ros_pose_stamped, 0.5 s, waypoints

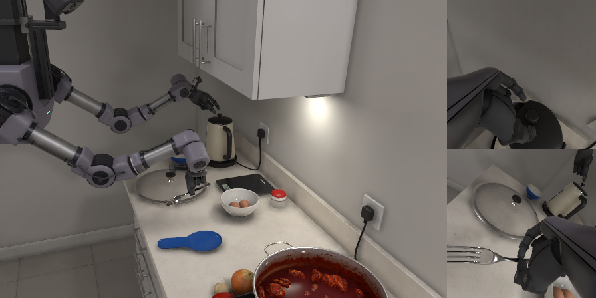R 605 -112 106, 0 0 -100, 0 100 0, 0, tips 15 37 108, 21 51 109, 5 44 68, -12 41 60, -27 39 55. L 737 425 257, 63 -31 -71, -34 -93 11, 29, tips 15 -16 124, 23 -76 125, 5 -44 75, -11 -40 66, -27 -37 60. Base. Camera 566 -1403 830, 11 91 -39, 99 -11 3
right_pose: {position: {x: 0.6050, y: -0.1125, z: 0.1059}, orientation: {x: 0.000, y: 1.000, z: -0.001, w: 0.002}}
right_gripper: {position: 0.0000}
right_thumb: {thumb_x: 0.0149, thumb_y: 0.0374, thumb_z: 0.1083}
right_index: {index_x: 0.0213, index_y: 0.0514, index_z: 0.1086}
right_middle: {middle_x: 0.0050, middle_y: 0.0438, middle_z: 0.0679}
right_ring: {ring_x: -0.0115, ring_y: 0.0410, ring_z: 0.0598}
right_little: {little_x: -0.0274, little_y: 0.0386, little_z: 0.0546}
left_pose: {position: {x: 0.7374, y: 0.4248, z: 0.2574}, orientation: {x: 0.913, y: -0.138, z: 0.365, w: 0.117}}
left_gripper: {position: 0.0290}
left_thumb: {thumb_x: 0.0152, thumb_y: -0.0159, thumb_z: 0.1244}
left_index: {index_x: 0.0231, index_y: -0.0763, index_z: 0.1254}
left_middle: {middle_x: 0.0050, middle_y: -0.0436, middle_z: 0.0747}
left_ring: {ring_x: -0.0113, ring_y: -0.0401, ring_z: 0.0660}
left_little: {little_x: -0.0270, little_y: -0.0374, little_z: 0.0599}
base: {forward: 0.0000, left: 0.0000, turn_left: 0.000}

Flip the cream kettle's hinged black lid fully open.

right_pose: {position: {x: 0.6050, y: -0.1126, z: 0.1060}, orientation: {x: 0.000, y: 1.000, z: -0.001, w: 0.002}}
right_gripper: {position: 0.0004}
right_thumb: {thumb_x: 0.0163, thumb_y: 0.0423, thumb_z: 0.1054}
right_index: {index_x: 0.0213, index_y: 0.0487, index_z: 0.1076}
right_middle: {middle_x: 0.0050, middle_y: 0.0437, middle_z: 0.0674}
right_ring: {ring_x: -0.0116, ring_y: 0.0410, ring_z: 0.0599}
right_little: {little_x: -0.0274, little_y: 0.0386, little_z: 0.0540}
left_pose: {position: {x: 0.7521, y: 0.4173, z: 0.2364}, orientation: {x: 0.913, y: -0.137, z: 0.365, w: 0.116}}
left_thumb: {thumb_x: 0.0153, thumb_y: -0.0160, thumb_z: 0.1244}
left_index: {index_x: 0.0231, index_y: -0.0765, index_z: 0.1254}
left_middle: {middle_x: 0.0050, middle_y: -0.0430, middle_z: 0.0743}
left_ring: {ring_x: -0.0113, ring_y: -0.0401, ring_z: 0.0654}
left_little: {little_x: -0.0270, little_y: -0.0374, little_z: 0.0600}
base: {forward: 0.0001, left: -0.0001, turn_left: 0.000}
